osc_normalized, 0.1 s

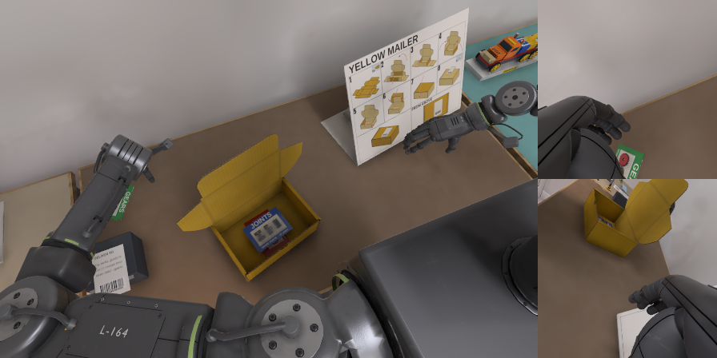R 345 -286 137, 3 9 -100, 33 94 9, 81, tips 13 -14 101, 18 92 103, 3 93 103, -11 94 100, -23 88 86. L 557 402 146, 0 -1 -100, -91 -42 0, 67, tips 12 0 104, 18 -79 105, 3 -79 105, -11 -80 102, -23 -77 91. Base. Camera 92 223 793, 44 -14 -89, -36 -93 -3

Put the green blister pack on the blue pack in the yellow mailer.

[0.000, 0.000, 0.000, 0.000, 0.000, 0.000, -1.00, 0.000, 0.000, 0.000, 0.000, 0.000, 0.000, 0.000, 0.000, 0.000, 0.000, 0.000, 0.000, 0.000, 0.000, 0.000, 0.022, 0.087, -0.048, 0.002, -0.002, 0.109, -0.66, 0.000, 0.000, 0.000, 0.000, 0.000, 0.000, 0.000, 0.000, 0.000, 0.000, 0.000, 0.000, 0.000, 0.000, 0.000, 0.000, 0.000, 0.000]
